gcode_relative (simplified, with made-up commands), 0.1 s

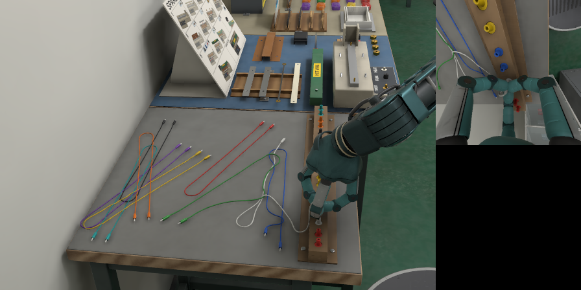R 382 207 35, 21 5 -98, -68 73 -10, 0, tips 0 -9 135, 5 3 134, -8 5 135. Base. Camera 411 978 677, 16 -83 -54, -99 -16 -6

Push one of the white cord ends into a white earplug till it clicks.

G91 G1 X0.0 Y0.0 Z0.0 A0.0 B0.0 C0.0 S3.1
